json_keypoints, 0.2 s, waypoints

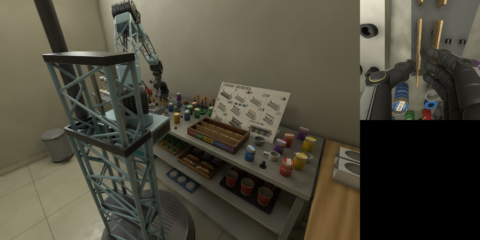R 697 292 885, 12 -2 -99, 99 -10 12, 16, tips 0 -21 176, 30 19 178, 0 18 178, -30 18 178. Base. Camera -435 -510 1367, 78 43 -46, 47 -88 -3
{"arm": {"points": [681.9, 293.6, 1003.9, 679.1, 293.5, 882.6, 714.5, 290.0, 887.1], "thumb": [0.0, -21.0, 176.4], "index": [30.3, 19.0, 177.9], "middle": [0.0, 18.1, 177.7], "ring": [-30.3, 18.5, 178.4]}, "base": [0.0, 0.0, 0.000]}

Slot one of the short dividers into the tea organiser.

{"arm": {"points": [681.6, 293.3, 992.3, 678.8, 293.4, 871.0, 714.6, 289.7, 875.6], "thumb": [0.0, -21.2, 176.4], "index": [30.3, 19.5, 177.9], "middle": [0.0, 18.2, 177.7], "ring": [-30.3, 18.6, 178.4]}}
